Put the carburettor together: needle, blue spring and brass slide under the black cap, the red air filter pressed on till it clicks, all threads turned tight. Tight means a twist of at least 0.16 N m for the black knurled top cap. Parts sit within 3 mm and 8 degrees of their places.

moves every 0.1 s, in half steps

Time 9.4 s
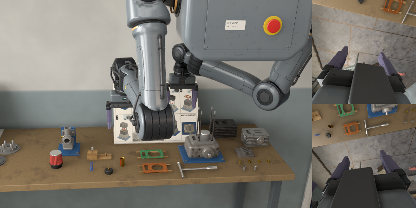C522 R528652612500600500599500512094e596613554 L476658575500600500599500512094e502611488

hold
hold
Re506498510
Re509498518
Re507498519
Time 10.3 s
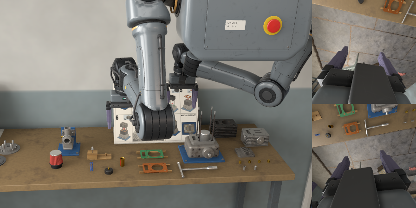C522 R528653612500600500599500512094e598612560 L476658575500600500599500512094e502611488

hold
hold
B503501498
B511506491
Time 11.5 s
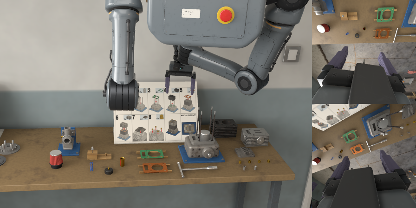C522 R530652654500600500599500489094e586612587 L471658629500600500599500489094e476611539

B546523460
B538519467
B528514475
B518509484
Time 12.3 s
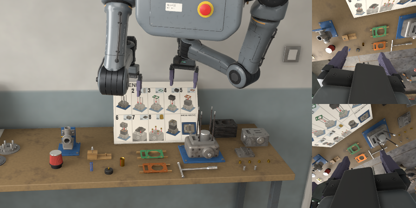C522 R535653673500600500597500477094e583612602 L473658656500600500597500477094e468611566

hold
hold
L499518492500506500460
L498540484500512500460
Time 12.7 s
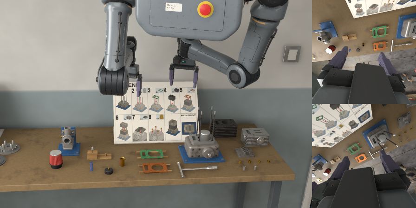C522 R535652674500600500597500477094e583612602 L473659656500600500597500475094e468611566

L495570472500522500460
L494594464500530500500
L494608457500534500500
L493614455502536499460
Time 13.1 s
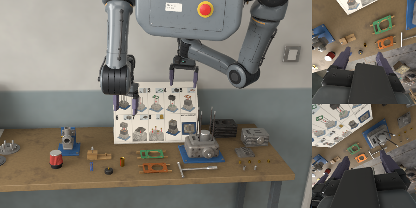C522 R535653674500600500597500477094e583612602 L472679648500600499590500456073e470608560

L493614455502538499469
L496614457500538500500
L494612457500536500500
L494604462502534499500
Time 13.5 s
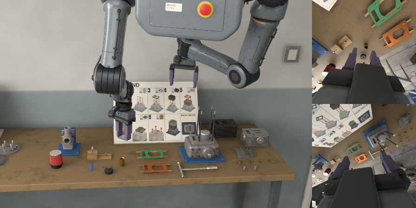C522 R535652674500600500597500477094e583612602 L471705639500600499573500432042e464608559

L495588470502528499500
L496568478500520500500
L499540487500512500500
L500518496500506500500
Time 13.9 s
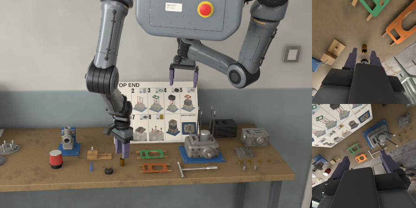C522 R535652674500600500597500477094e583612602 L470720633500600500561500421042e459609564

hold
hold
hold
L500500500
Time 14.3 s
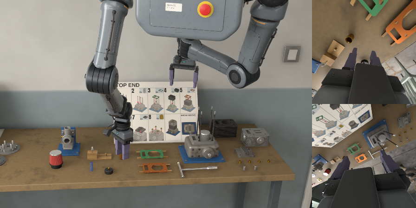C522 R535653674500600500597500477094e583612602 L470721633500600500560500420042e459609564

hold
hold
L499498513
L498494527
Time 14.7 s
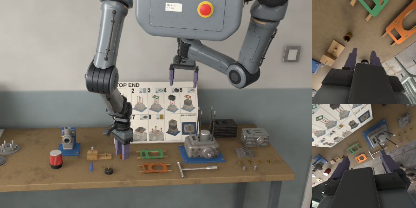C522 R535653673500600500597500477094e583612602 L470721634500600500560500420042e459610565

L495490547
L494490560500502500500
L495496560
L496504545500500500500
